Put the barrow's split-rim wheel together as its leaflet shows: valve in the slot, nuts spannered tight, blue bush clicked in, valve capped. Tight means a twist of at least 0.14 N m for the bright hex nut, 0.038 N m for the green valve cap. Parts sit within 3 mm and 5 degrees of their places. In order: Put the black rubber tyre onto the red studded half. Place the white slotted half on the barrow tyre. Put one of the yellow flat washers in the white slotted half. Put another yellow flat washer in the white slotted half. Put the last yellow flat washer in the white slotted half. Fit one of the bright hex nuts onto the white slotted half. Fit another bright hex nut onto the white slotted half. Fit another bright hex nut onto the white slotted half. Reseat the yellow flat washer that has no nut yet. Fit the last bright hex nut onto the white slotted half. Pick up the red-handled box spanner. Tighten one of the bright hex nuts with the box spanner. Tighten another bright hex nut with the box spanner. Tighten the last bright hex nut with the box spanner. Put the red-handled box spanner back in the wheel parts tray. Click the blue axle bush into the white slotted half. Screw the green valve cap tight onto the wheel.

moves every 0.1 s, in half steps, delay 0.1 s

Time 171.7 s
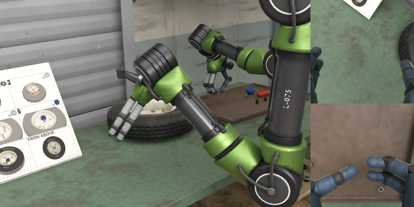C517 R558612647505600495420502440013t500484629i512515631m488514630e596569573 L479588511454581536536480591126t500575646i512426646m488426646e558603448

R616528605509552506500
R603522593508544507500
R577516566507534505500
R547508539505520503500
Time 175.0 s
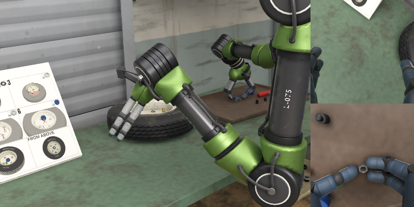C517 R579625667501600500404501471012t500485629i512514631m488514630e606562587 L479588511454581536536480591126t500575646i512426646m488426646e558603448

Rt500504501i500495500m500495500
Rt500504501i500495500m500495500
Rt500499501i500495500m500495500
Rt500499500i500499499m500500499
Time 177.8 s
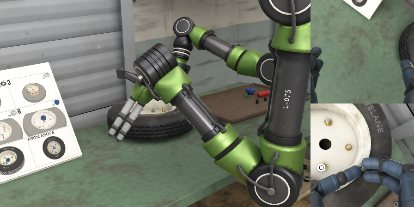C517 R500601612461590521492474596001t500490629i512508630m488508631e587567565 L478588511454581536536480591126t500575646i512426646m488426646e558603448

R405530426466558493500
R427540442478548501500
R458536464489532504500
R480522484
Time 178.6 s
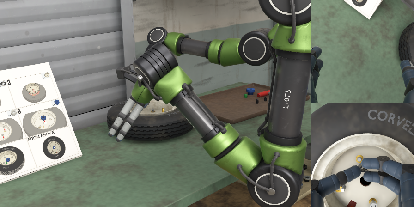C517 R481608598474596510528498596001t500490629i512508630m488509631e575554564 L479588511454581536536480591126t500575646i512426646m488426646e558603448

hold
hold
hold
R504498501
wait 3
R493506495
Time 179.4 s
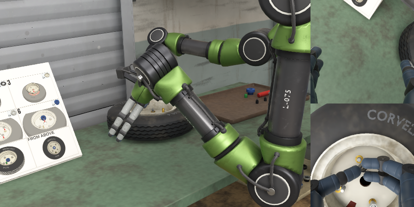C517 R481608598473596510528498596001t500490629i512508630m488509631e575554564 L478588511454581536536480591126t500575646i512426646m488426646e558603448

R484514493
R484518493
R491516496
R498514498
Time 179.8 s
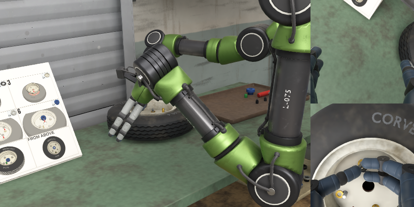C517 R479610598473596510528498596001t500490629i512508630m488509631e573551564 L478588511454581536536480591126t500575646i512426646m488426646e558603448

R500508500
R502504500
R504502497
R505502495
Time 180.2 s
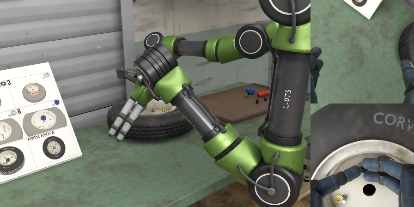C517 R479612598473596510528498596002t500490629i512508630m488509630e572549564 L479588511454581536536480591126t500575646i512426646m488426646e558603448

hold
R506502499
hold
R504502501
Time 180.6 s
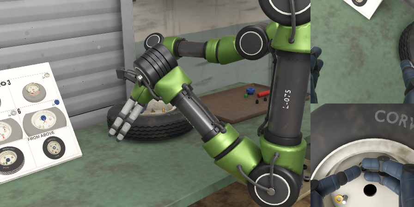C517 R479612597473596510528498596002t500490629i512508630m488509631e572550564 L478588511454581536536480591126t500575646i512426646m488426646e558603448

R504504499
hold
hold
hold
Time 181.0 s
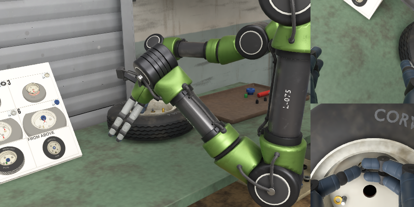C517 R479613598473596510528498596002t500490629i512508630m488509631e572549564 L478588511454581536536480591126t500575646i512426646m488426646e558603448

hold
Ri500500501m500500501
Rt500498500i500502500m500502500
Rt500497500i500503500m500503500
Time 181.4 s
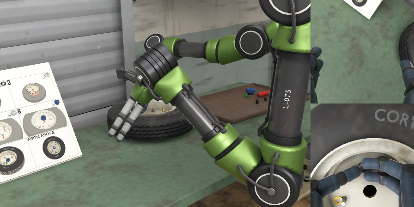C517 R479613597473596510528498596002t500490629i512508631m488509631e572549564 L478588511454581536536480591126t500575646i512426646m488426646e558603448

Rt500495500i500505500m500505500
hold
Rt500498500i500504500m500503500
Rt500499501
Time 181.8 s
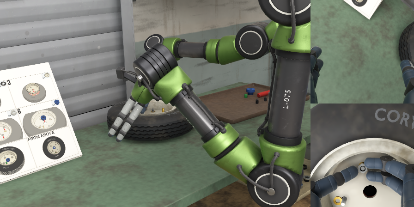C517 R479613598473596510528498596011t500485629i512512631m488513631e572549564 L478588511454581536536480591126t500575646i512426646m488426646e558603448

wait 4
R504490499
R504476499
R507456503498506500500
R514436507496516499500
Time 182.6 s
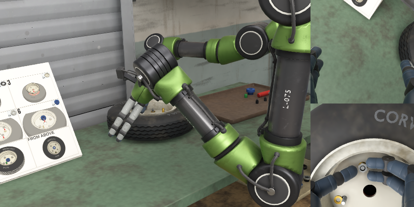C517 R479612598473596510528498596013t500484629i512514630m488514631e572550564 L478588511454581536536480591126t500575646i512426646m488426646e558603448

R534426526489532498500
R566426554485552495500
R596446580478570492500
R617472600478580490500
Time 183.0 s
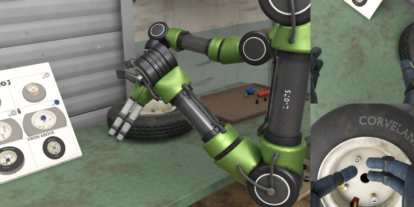C517 R483602601476597509541502591013t500484630i512514630m488514631e576555565 L478588511454581536536480591126t500575646i512426646m488426646e558603448

R627502608478586490500
R629522610480588490500
R629538610481588490500
R627548608483588489500
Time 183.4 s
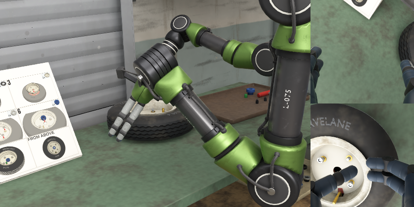C517 R501600618484599506577508563013t500484630i512514630m488514631e588565570 L479588511454581536536480591126t500575646i512426646m488426646e558603448

R624558605485588487500
R622564603487588486500
R612564597491582488500
R597560584494572489500
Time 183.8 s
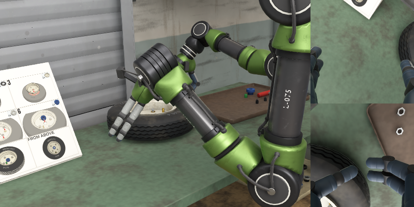C517 R521609635494600502598506518013t500484630i512514630m488514631e598571573 L479588511454581536536480591126t500575646i512426646m488426646e558603448

R572546561496554491500
R544528536499532494500
hold
hold
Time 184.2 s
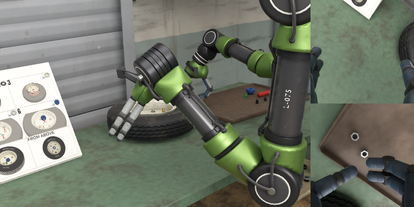C517 R534617646499600499599501484013t500484630i512514630m488514631e604573575 L479588512454581536536480591126t500575646i512426646m488426646e558603448

hold
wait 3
R500498498
hold
R499498496
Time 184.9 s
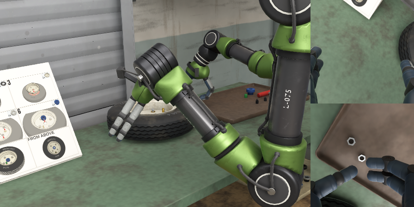C517 R535618647500600500598500483013t500484630i512514630m488514631e604573575 L479588511454581536536480591126t500575646i512426646m488426646e558603448

hold
hold
hold
R503514504500502500500t500496500i500504500m500504500
R504530507i500505500m500505500
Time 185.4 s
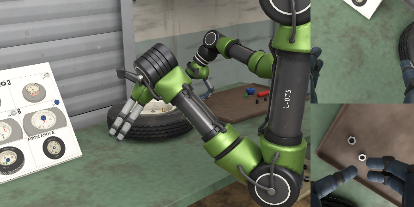C517 R535618647500600500599500483013t500484630i512514630m488514631e604573575 L479588511454581536536480591126t500575646i512426646m488426646e558603448

R504538507t500496500
R503538504
R500530500
R502522498
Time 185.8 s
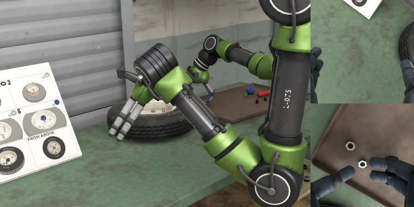C517 R535623648500600500598500482021t500480630i512519631m488519631e604573575 L479588511454581536536480591126t500575646i512426646m488426646e558603448

R502512498
hold
hold
hold
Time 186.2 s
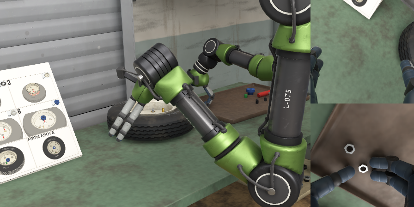C517 R535625648499600500598501482021t500480629i512519631m488519631e604573575 L479588511454581536536480591126t500575646i512426646m488426646e558603448

R502504498500500498500t500504501i500495500m500495500
hold
Rt500504501i500495500m500495500
Rt500504500i500495500m500495500
Rt500504500i500495500m500495500
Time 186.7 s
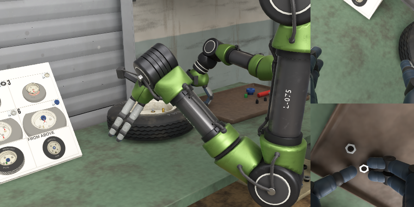C517 R534625648500600500598500482014t500484629i512515631m488515631e604573575 L479588511454581536536480591126t500575646i512426646m488426646e558603448

Rt500504501i500495500m500495500
Rt500504501i500495500m500495500
Rt500504501i500495500m500495500
Rt500499501i500495500m500495500
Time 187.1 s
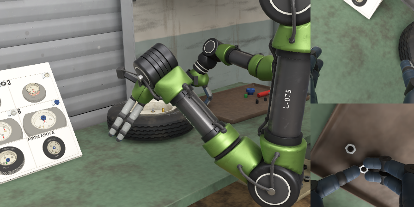C517 R535625648500600500598500482003t500489629i512509631m488509631e604573575 L479588511454581536536480591126t500575646i512426646m488426646e558603448

Rt500500499i500499499m500499499
R504500499t500501499
R504492499
R502478498t500501500
R499462494502500500500
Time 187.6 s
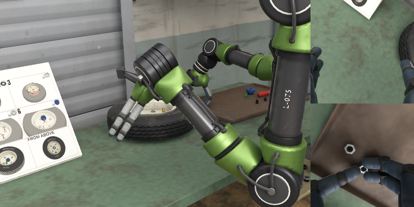C517 R535625648500600500598500482003t500489629i512509631m488509631e604573575 L479588512454581536536480591126t500575646i512426646m488426646e558603448

R488444484504500499500
R473432469506500499500
R450424447509500496500
R427422425511498494500
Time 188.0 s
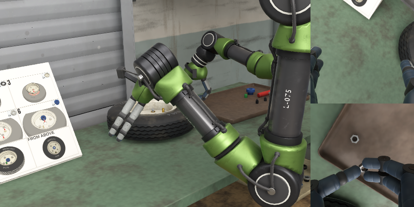C517 R533617646501600502598500482002t500489629i512509631m488509631e603573574 L479588511454581536536480591126t500575646i512426646m488426646e558603448

R407430405513498493500
R394440393513498493500
R388454386513498495500
R386468383513498495500
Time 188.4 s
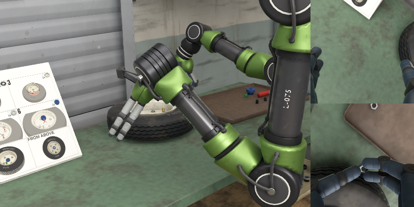C517 R518606631504599509598497483002t500489629i512509631m488509631e596573568 L479588511454581536536480591126t500575646i512426646m488426646e558603448

R388484384513500495500
R391498388513500493500
R406512403513498495500
R432528426509498496500
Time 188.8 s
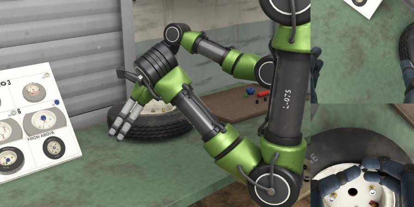C517 R500604614508598516598495483002t500489629i512509631m488509631e586571558 L479588511454581536536480591126t500575646i512426646m488426646e558603448

R460532455508498498500
R481522477
hold
hold
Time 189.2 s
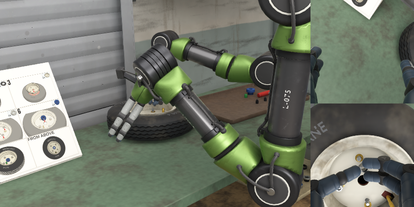C517 R493608606509597521598494483002t500489629i512509631m488509631e581569553 L478588511454581536536480591126t500575646i512426646m488426646e558603448

hold
hold
R500504510
R498510521
R498516521
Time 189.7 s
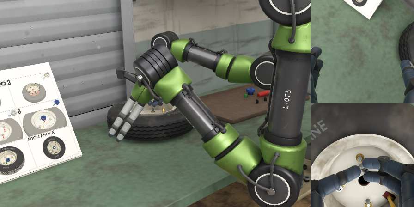C517 R492609607509597521598495484002t500489629i512509631m488509631e581569553 L478588511454581536536480591126t500575646i512426646m488426646e558603448

R499516513
R501514506
R500508502
R502504500
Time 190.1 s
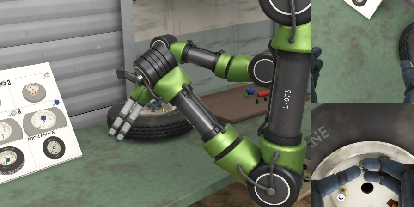C517 R491611609509597521598495483002t500489629i512509631m488509631e580568554 L478588511454581536536480591126t500575646i512426646m488426646e558603448

R502502498
R504502497
R505502497
R506502499
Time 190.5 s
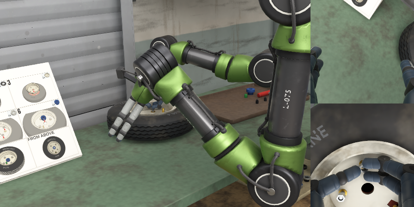C517 R491612609509597521598495483002t500489629i512509630m488508631e580568554 L478588511454581536536480591126t500575646i512426646m488426646e558603448

R504500501
R502502502
R502504502
R502504500
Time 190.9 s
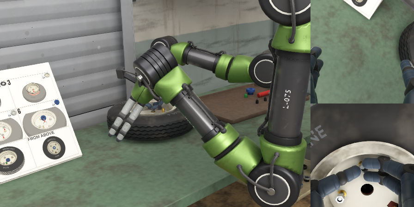C517 R492612609509597521598495484002t500489629i512509630m488508631e580568554 L478588511454581536536480591126t500575646i512426646m488426646e558603448

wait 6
Rt500498500i500502500m500502500
Rt500497500i500503500m500503500
Rt500495500i500505500m500505500
hold
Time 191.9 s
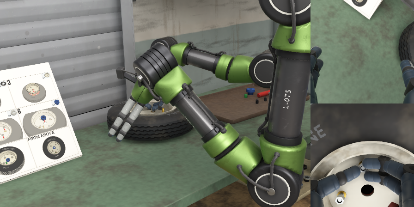C517 R492613609509597521598495484004t500488629i512509630m488510630e580568554 L478588511454581536536480591126t500575646i512426646m488426646e558603448

Rt500498500i500504500m500503500
Rm500502500
Ri500503500
hold
Ri500502501
Ri500502501
R504490499
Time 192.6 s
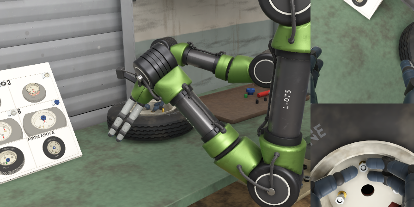C517 R491613609509597521598495483012t500485629i512514630m488514631e580568554 L478588511454581536536480591126t500575646i512426646m488426646e558603448

R504478499i500502501
R507460505498500500500
R515442513496498501500
R534436538494496501500i500499500
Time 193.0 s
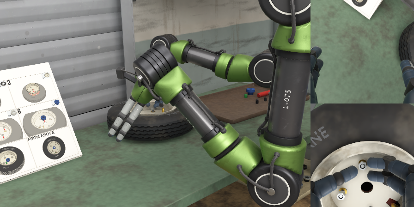C517 R492610609509598520598495483013t500485629i512515631m488514631e580568554 L478588511454581536536480591126t500575646i512426646m488426646e558603448

R564446570490492502500t500500501
R588468600486490503500
R606492619485488505500
R614516625485486505500
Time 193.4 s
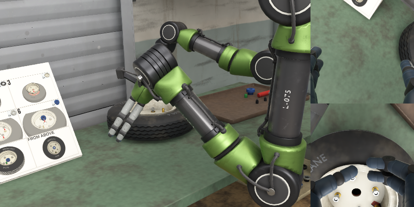C517 R501602620507599515599495488013t500485629i512515631m488514631e583568560 L478588511454581536536480591126t500575646i512426646m488426646e558603448

R614532625485486505500
R612546624485486505500
R609556620485486505500
R601560610485488505500
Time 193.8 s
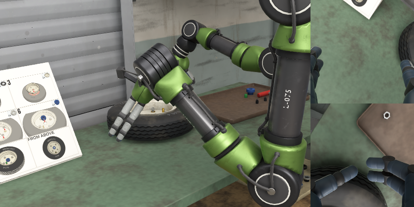C517 R519607640503600507600497496013t500485630i512514631m488514631e592567572 L479588511454581536536480591126t500575646i512426646m488426646e558603448

R587560594487490507500
R563548569491492506500
R538530537
R517512515
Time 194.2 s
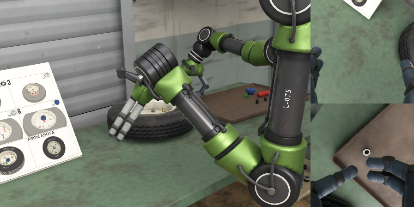C517 R531617655500600500600500502013t500485630i512514631m488514631e599561583 L479588512454581536536480591126t500575646i512426646m488426646e558603448

R507502503500500500500
hold
hold
hold
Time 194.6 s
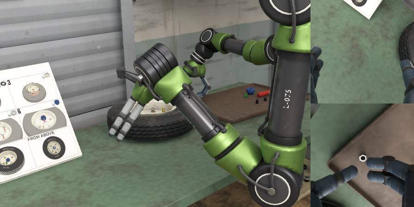C517 R533618656500600500600500502013t500485630i512514631m488514631e600560585 L479588511454581536536480591126t500575646i512426646m488426646e558603448

R502512502t500496500i500504500m500504500
R503526504500498500500t500495500i500505500m500505500
R503536504m500504500
R502536502
R502530500
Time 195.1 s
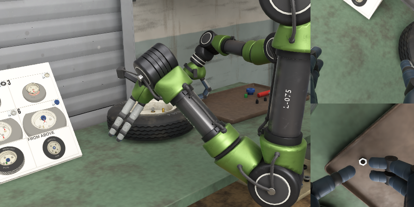C517 R533621657500600500600500503021t500481630i512518631m488518631e600558586 L479588511454581536536480591126t500575646i512426646m488426646e558603448

R502520500
hold
R502504498
hold
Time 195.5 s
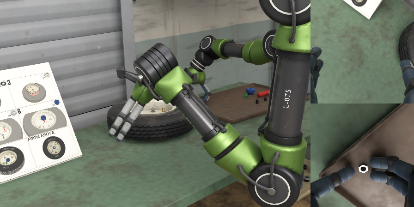C517 R533625657500600500600500503022t500480629i512519631m488519631e599557587 L479588511454581536536480591126t500575646i512426646m488426646e558603448

hold
hold
Rt500504501i500495500m500495500
hold
Rt500504501i500495500m500495500
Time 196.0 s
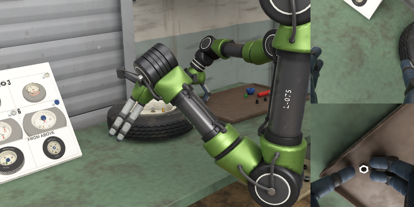C517 R532625657500600500600500503018t500482629i512518631m488517631e599556587 L479588511454581536536480591126t500575646i512426646m488426646e558603448

Rt500505500i500495500m500495500
Rt500505500i500495500m500495500
Ri500495500m500495500
Rt500504501i500495500m500495500
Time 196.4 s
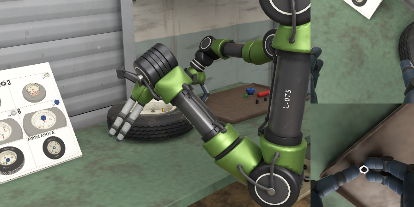C517 R532625657500600500600500503006t500488629i512512631m488511631e599556587 L479588511454581536536480591126t500575646i512426646m488426646e558603448

Rt500504501i500495500m500495500
Rt500499501i500495500m500500499
Rt500500499i500499499m500499499
Rt500501499i500499498m500498498
